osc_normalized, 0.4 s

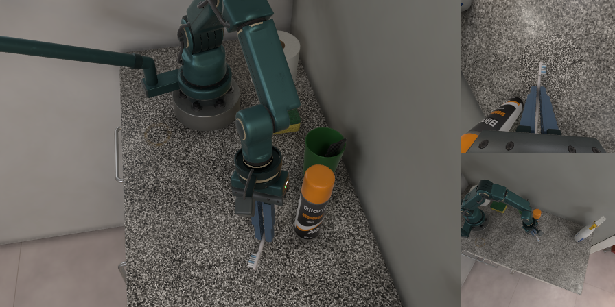R 362 -32 48, 21 2 -98, -67 -72 -16, 7. Camera 687 -225 735, -58 24 -78, 39 92 -1

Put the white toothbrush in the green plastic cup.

[-0.091, 0.059, 0.059, 0.196, 0.126, -0.392, 1.00]
